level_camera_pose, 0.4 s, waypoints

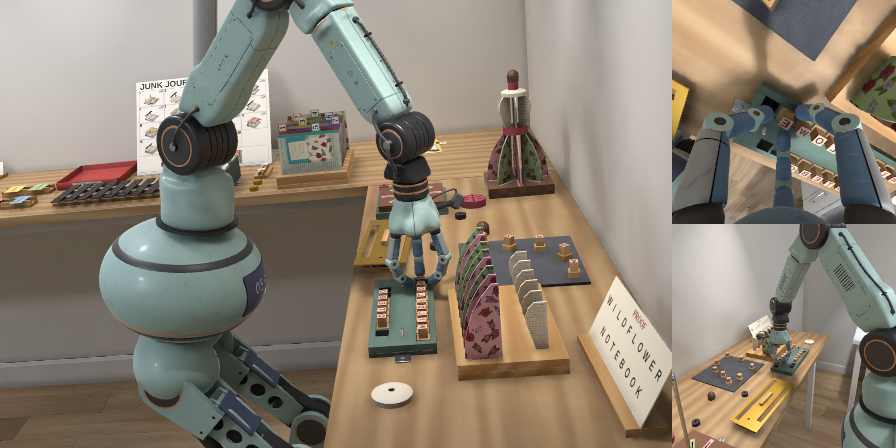R 83 564 1370, 2 100 5, -7 5 -100, 30, tips 0 -23 146, 21 12 147, -20 11 147. Base. Camera 604, -4 31 95, 99 11 0
R521641593502600505493505400030t500500500i500500500m500500500 B500500500

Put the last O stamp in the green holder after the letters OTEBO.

R521641593502600505493505400023t500503501i496498500m503499500
